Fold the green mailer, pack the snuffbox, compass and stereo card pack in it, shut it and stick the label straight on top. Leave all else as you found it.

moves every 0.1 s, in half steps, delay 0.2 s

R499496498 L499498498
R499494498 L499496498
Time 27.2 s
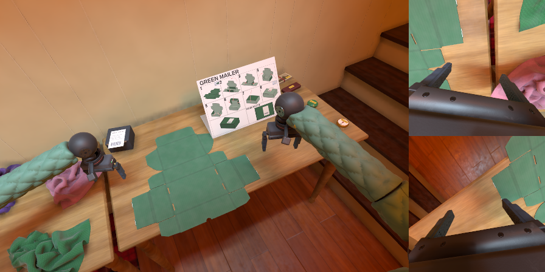C549 R554682386500600500400500497110e613649276 L381693370500600500400500497110e279655297

R498490496e492494512 L497490497e505498506
R497482497e492486512 L497482497e505490506
R497472497e492478512 L497474497e505482506
R499466498e493472514 L499468498e508474508
R499460498e492466512 L499462498e507470510
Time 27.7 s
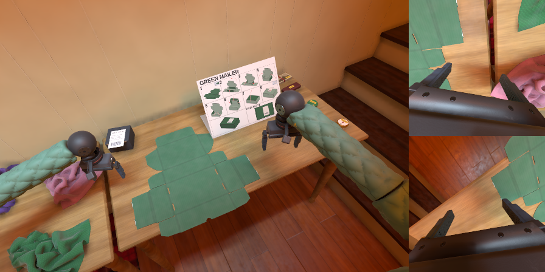C549 R554678386500600500400500497110e613646276 L381689370500600500400500497110e279652297

R499454498e492460512 L499454498e506462508
R497448497e492458512 L498450496e508460508
R497444497e491458515 L497446499e508460508
R497446497e491458515 L497448499e508462508
R499452498e493460514 L499454498e508462508
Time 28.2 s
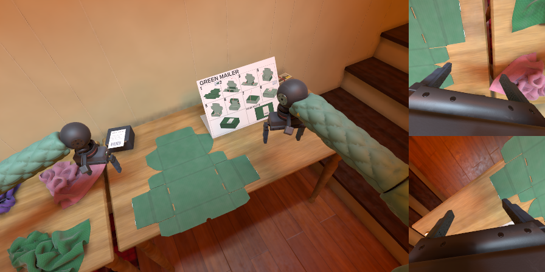C549 R554665386500600500400500497110e612635276 L381676370500600500400500497110e279641297

R499458498e492462512 L498458496e506462508
R499456498e492460512 L499456498e506462508
R497454497e492460512 L499456498e508464508
R497458497e493464514 L498462496e508470508
R497458497e493464514 L497460497e506468508
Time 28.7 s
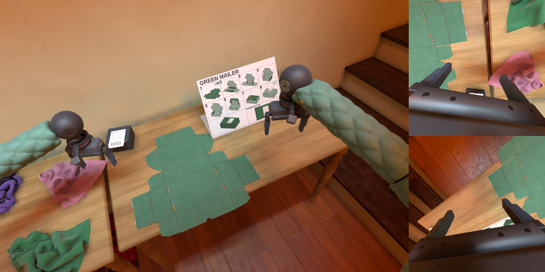C549 R554655386500600500400500497110e613624276 L381666370500600500400500497110e279629297

R499454498e493458514 L497454499e508460508
R499450498e493456514 L499450498e508458508
R498450496e491456515 L498452496e508460508
R497450497e491458515 L498452496e508462508
R497456497e491462515 L497458497e508466508
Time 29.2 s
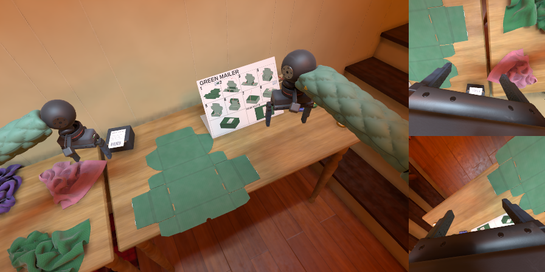C549 R554644386500600500400500497110e613612276 L381655370500600500400500497110e279618297

R497458499e491462515 L497458499e508466508
R499460498e491464515 L497462499e509468509
R498460496e493466514 L499462498e509468509
R498456496e493460514 L498456496e508464508
R497450497e491456515 L498452496e508460508
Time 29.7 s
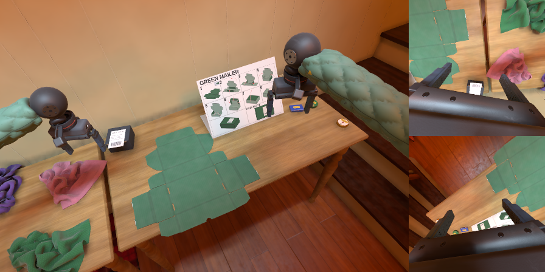C549 R554633386500600500400500497110e613602276 L381644370500600500400500497110e279608297

R497454497e491460515 L498456496e508464508
R497456499e491462515 L497458499e509466509
R499456498e491460515 L497456499e509464509
R498456496e491460515 L499458498e509462509
R498456496e491462515 L498458496e509464509
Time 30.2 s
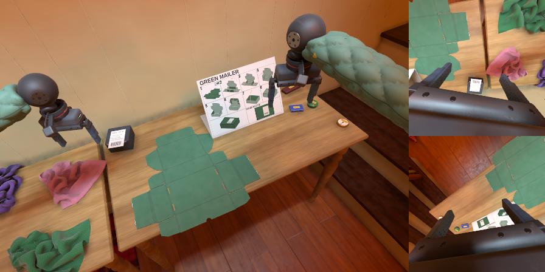C549 R554622386500600500400500497110e613590276 L381633370500600500400500497110e279596297

R498456496e491462515 L498456496e508464508
R497458497e489464516 L497460497e507468510
R497456497e490464517 L497458497e509468509
R497454499e490462517 L497456497e509464509
R497452499e491458515 L499454498e509460509
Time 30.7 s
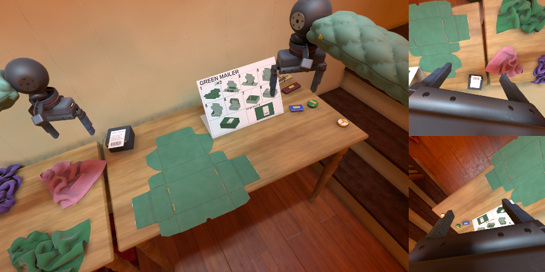C549 R554611386500600500400500497110e613580276 L381622370500600500400500497110e279586297

R498456496e491458515 L498456496e509462509
R498454496e491458515 L498454496e509462509
R498454496e491458515 L497456497e509462509
R497458497e491460515 L497460499e509464509
R497466497e491464515 L497468499e509468509
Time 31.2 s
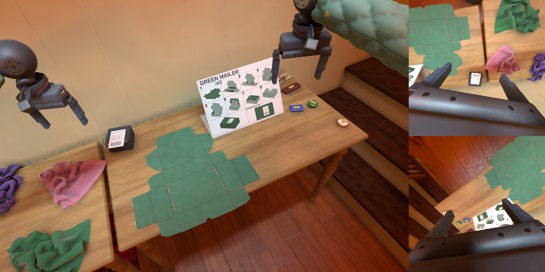C549 R554600386500600500400500497110e613568276 L381611370500600500400500497110e279574297

R497474497e492474517 L498476496e509480509
R498482496e492484517 L498482496e510488509
R498490496
hold
hold
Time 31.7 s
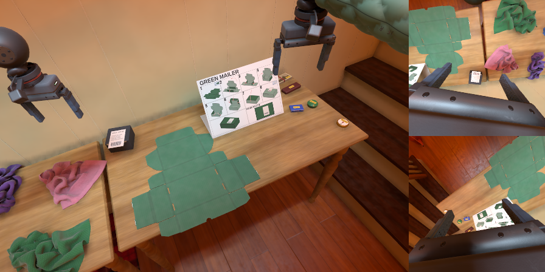C549 R554595386500600500400500497110e613562275 L381606370500600500400500497110e279568297

hold
R497494497
B500498501
B499492504
B499485508
B499479511
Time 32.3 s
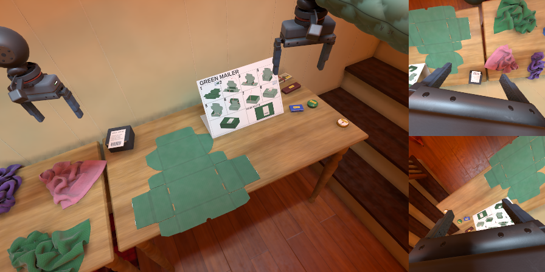C549 R554595386500600500400500497110e614562276 L381606369500600500400500497110e280568296

B499473514
B498467517
B498462519
B498458521
B497453524
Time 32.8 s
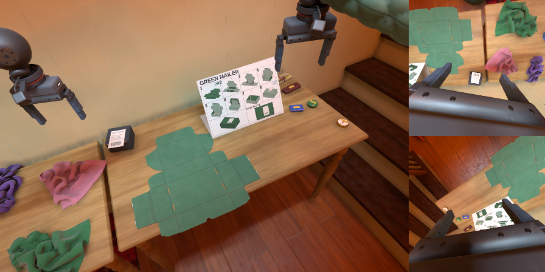C549 R557595392500600500400500492110e624562286 L386606366500600500400500492110e289568287

B497449527
B498446528
B498445528
B497444529
B497443529
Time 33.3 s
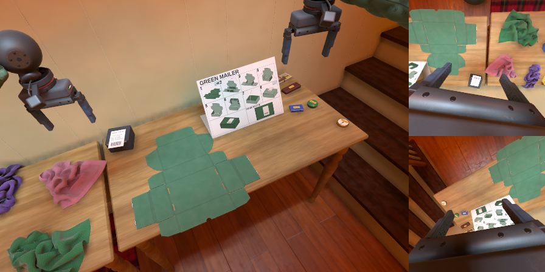C549 R564594402500600500402500482110e641562304 L396605360500600500402500482110e308568272

B497442529
B497444529
B498447528
B498449526
B498451525
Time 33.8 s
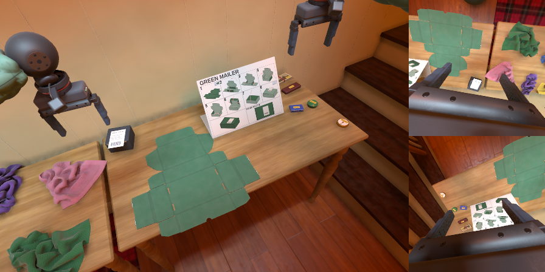C549 R571595415500600500404500472110e657562325 L408606356500600500404500472110e329568258

B498457522
B498460520
B498466517
B498472515
B498478512
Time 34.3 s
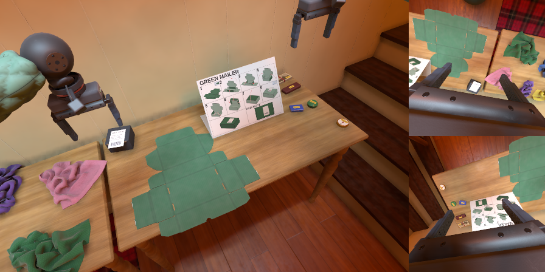C549 R574595426500600500407500464110e668562343 L417606353500600500407500464110e346568249

B499484508
B500491504
hold
hold
hold
